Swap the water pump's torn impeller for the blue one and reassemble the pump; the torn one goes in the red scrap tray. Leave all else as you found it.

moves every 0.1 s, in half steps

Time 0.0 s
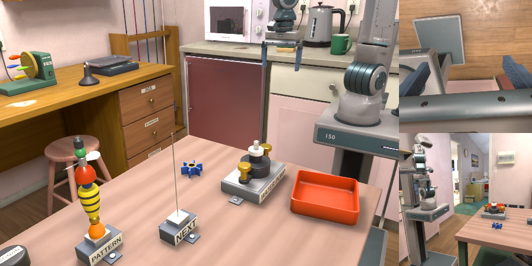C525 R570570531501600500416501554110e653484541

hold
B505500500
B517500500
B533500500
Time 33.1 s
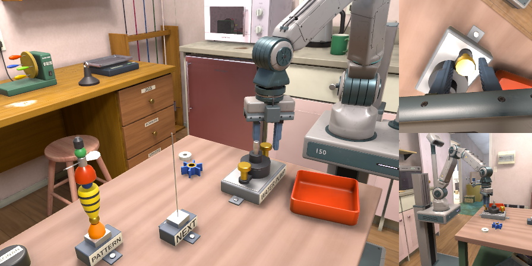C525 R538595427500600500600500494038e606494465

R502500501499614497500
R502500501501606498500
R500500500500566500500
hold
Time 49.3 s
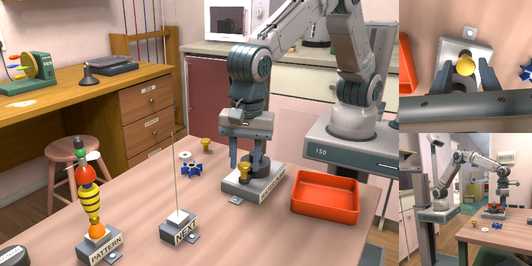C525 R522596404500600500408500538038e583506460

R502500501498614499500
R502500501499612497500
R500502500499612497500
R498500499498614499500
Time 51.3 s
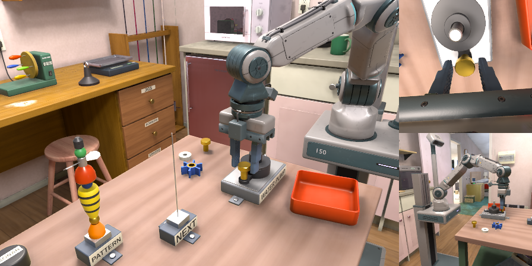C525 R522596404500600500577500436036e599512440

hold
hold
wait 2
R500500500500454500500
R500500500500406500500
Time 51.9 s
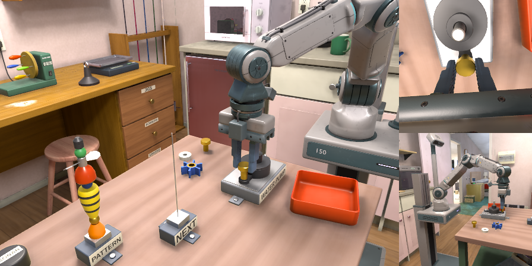C525 R522596404500600500584500446028e598512441

R500500500499388502500
R501500498499388502500
R501500498501386503500
R501498498501386503500
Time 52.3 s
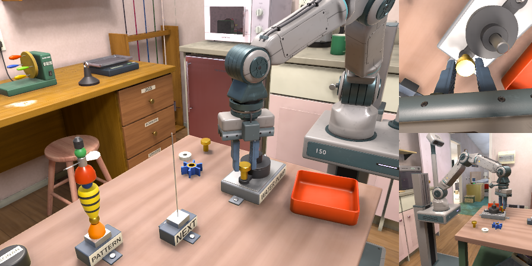C525 R522596404501600500596499526028e594509446

R501498498499386502500
R501498498499386502500
R500498500499386502500
R500498500499388502500
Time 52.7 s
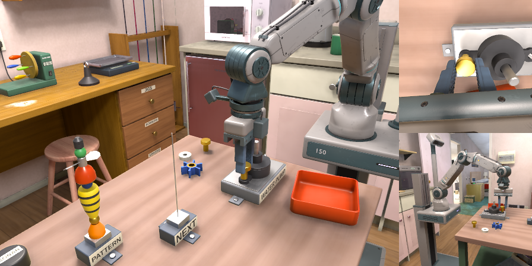C525 R522596404500600501545499589028e591508451

R500498500499388502500
R502498501499386502500
R502498501499386502500
R502498501500388500500
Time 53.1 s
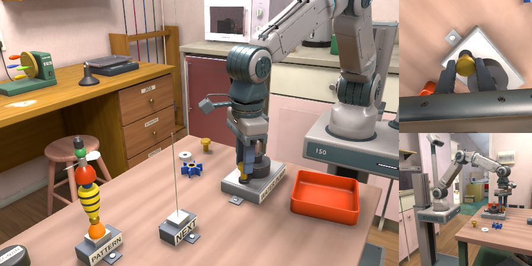C525 R522596404500600500474500596028e587506456

R502498501500388500500
R502498501502386501500
R500498500502386501500
R500498500501386503500
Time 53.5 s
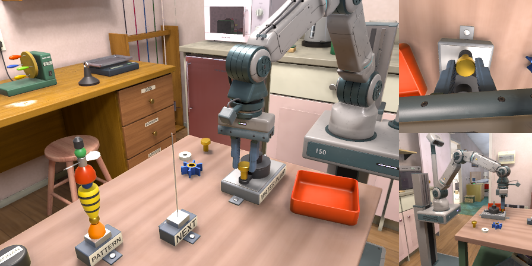C525 R522596404501600499407501536028e583506460

R500496500501386503500
R500496500501388503500
R499496502501388504500
R499496502501386504500
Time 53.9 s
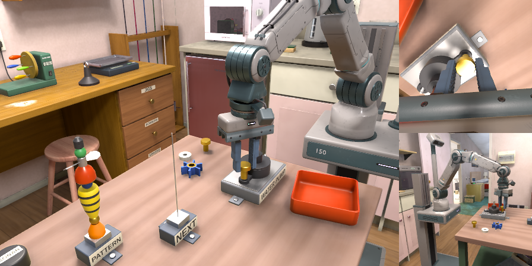C525 R522596404501600500411501455028e579506464

R499496502501386504500
R500496500501388504500
R498496499499388504500
R498496499499386502500
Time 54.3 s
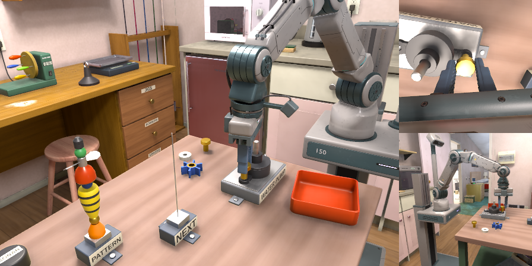C525 R522596404500600500473500404028e575507468

R498496499499386502500
R498496499499394502510
R498496499499434502500
R498498499499476502500
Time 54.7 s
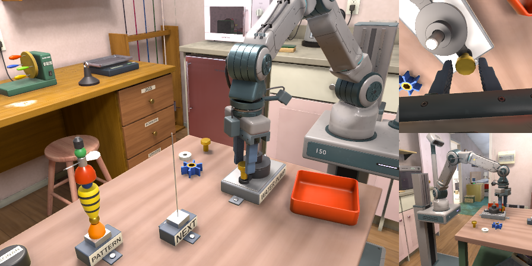C525 R522596404500600499540499408038e572508472

hold
R502502501500508500500
R502500501501548498500
R500500500499588497500
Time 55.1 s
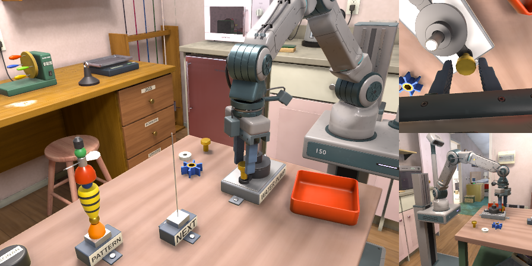C525 R522596404500600499538500408038e572508471

R501500498498608499500
R502500501500614500500
R502498501500614500500
R500500500498614499500
